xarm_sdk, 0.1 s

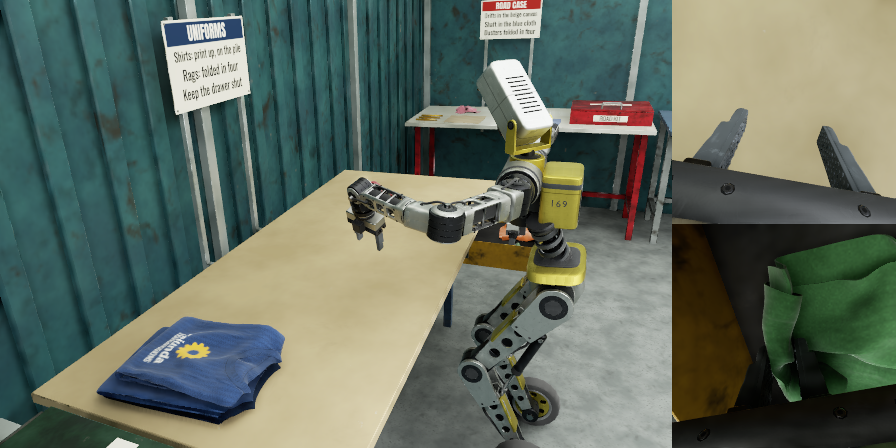R 96 -311 686, 0 34 -94, 1 -94 -34, 22. L 453 297 950, 5 -41 -91, -93 30 -19, 70. Base. Camera -102 1711 1620, 40 -84 -37, -91 -41 -5
right.set_servo_cartesian([96.4, -311.0, 686.0, -159.9, 0.1, 0.4])
right.set_gripper_position(170)
left.set_servo_cartesian([453.0, 296.6, 950.2, -168.4, -21.4, -112.3])
left.set_gripper_position(539)
base.move(0.0, 0.0, 0.0)

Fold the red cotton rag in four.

right.set_servo_cartesian([96.2, -296.3, 692.1, -155.6, 0.1, 0.4])
left.set_servo_cartesian([452.9, 296.6, 950.2, -168.4, -21.4, -112.3])
